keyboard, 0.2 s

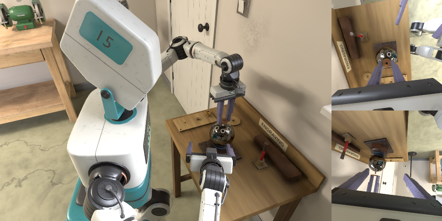R 133 680 611, 12 44 89, -99 0 13, 128. L 211 667 751, -1 100 0, -95 -1 -32, 31. Base. Camera 872, -3 63 78, 100 5 0

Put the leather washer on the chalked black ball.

L> s1 x31
